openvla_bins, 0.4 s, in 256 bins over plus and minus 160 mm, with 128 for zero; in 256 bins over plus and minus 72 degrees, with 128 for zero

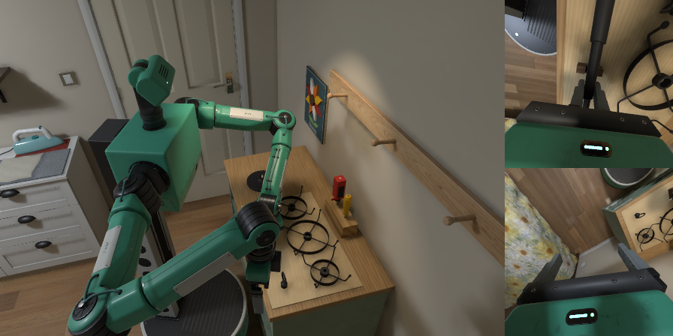R 23 277 818, 6 79 61, 15 -61 78, 110. L 69 302 1439, 5 78 62, 97 -18 15, 18. Base. Camera 1195, -6 -79 -62

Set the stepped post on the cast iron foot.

128 128 128 128 128 128 255 127 116 122 128 127 128 35 128 128 128
